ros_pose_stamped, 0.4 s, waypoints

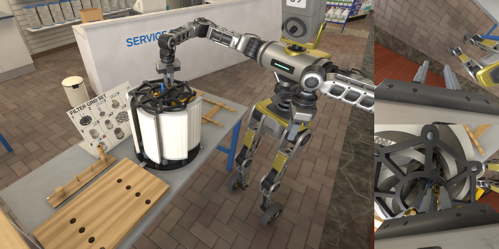R 490 -345 361, 0 1 -100, -97 23 0, 17. L 337 242 391, 0 0 -100, -77 -64 0, 39. Base. Camera 945 510 887, -42 -65 -63, -83 55 0
right_pose: {position: {x: 0.4900, y: -0.3447, z: 0.3608}, orientation: {x: -0.620, y: 0.784, z: 0.003, w: 0.005}}
right_gripper: {position: 0.0169}
left_pose: {position: {x: 0.3373, y: 0.2418, z: 0.3913}, orientation: {x: -0.906, y: 0.424, z: 0.001, w: 0.002}}
left_gripper: {position: 0.0387}
base: {forward: 0.0000, left: 0.0000, turn_left: 0.000}

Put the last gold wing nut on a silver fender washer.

right_pose: {position: {x: 0.4892, y: -0.3451, z: 0.3608}, orientation: {x: -0.336, y: 0.942, z: 0.001, w: 0.006}}
right_gripper: {position: 0.0000}
left_pose: {position: {x: 0.3373, y: 0.2418, z: 0.3915}, orientation: {x: -0.906, y: 0.424, z: 0.001, w: 0.002}}
